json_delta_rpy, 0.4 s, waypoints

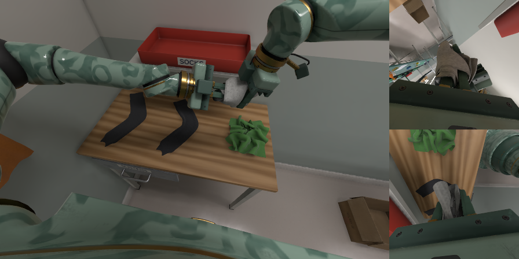R 463 -53 1127, 2 23 -97, -97 -24 -7, 27. L 453 -27 1157, 26 -93 -24, 69 0 73, 8. Base. Head 11 54. Camera 116 14 1433, 57 12 -81, 20 -98 0

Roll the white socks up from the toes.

{"right": {"position": {"x": 1.8, "y": -5.7, "z": -1.2}, "rotation": {"roll": 0.1, "pitch": 0.0, "yaw": -0.1}, "grip": 0.22}, "left": {"position": {"x": -4.2, "y": 2.5, "z": 0.8}, "rotation": {"roll": 0.1, "pitch": -0.4, "yaw": -1.0}, "grip": 0.08}, "base": {"forward": 0.1, "left": -0.1, "turn_left": 0.0}}
